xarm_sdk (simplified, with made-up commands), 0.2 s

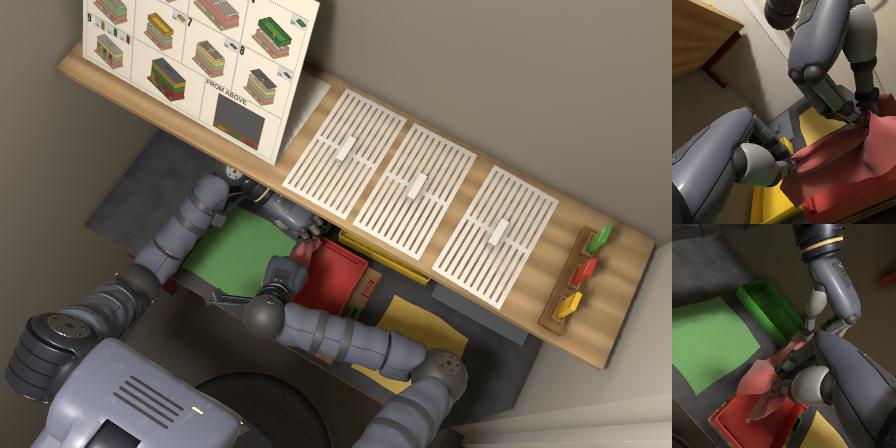R 384 64 915, 0 -1 -100, 95 31 0, 0, tips 17 43 125, 21 56 126, 5 51 127, -12 47 121, -28 49 109. L 496 66 915, 0 -37 -93, 0 93 -37, 0, tips 16 -38 125, 17 -50 125, 4 -48 125, -12 -47 122, -28 -49 109. Base. Camera 160 -166 2115, 31 16 -94, 51 -86 3
right.set_servo_cartesian([383.5, 63.8, 914.6, -180.0, 0.3, 108.3])
right.set_gripper_position(0)
right.move_thumb(16.7, 43.1, 125.3)
right.move_index(21.4, 55.9, 126.3)
right.move_middle(4.8, 50.6, 126.9)
right.move_ring(-12.3, 47.3, 121.2)
right.move_little(-28.0, 48.9, 109.2)
left.set_servo_cartesian([496.0, 65.9, 915.1, -158.0, 0.0, -179.7])
left.set_gripper_position(0)
left.move_thumb(15.5, -37.9, 125.4)
left.move_index(17.0, -50.0, 125.1)
left.move_middle(3.9, -47.6, 125.2)
left.move_ring(-12.0, -47.2, 122.0)
left.move_little(-27.5, -48.6, 108.9)
base.move(0.0, 0.0, 0.0)

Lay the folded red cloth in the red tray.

right.set_servo_cartesian([384.7, 70.6, 903.1, -180.1, 0.1, 108.3])
right.set_gripper_position(1)
right.move_thumb(17.8, 68.0, 114.5)
right.move_index(20.0, 41.3, 120.6)
right.move_middle(5.0, 40.3, 121.7)
right.move_ring(-12.2, 47.6, 121.2)
right.move_little(-27.8, 49.6, 109.2)
left.set_servo_cartesian([497.2, 71.7, 903.6, -158.6, -0.1, -179.7])
left.move_thumb(17.3, -63.7, 114.9)
left.move_index(19.1, -36.0, 119.5)
left.move_middle(4.6, -42.3, 122.3)
left.move_little(-27.6, -49.1, 108.9)
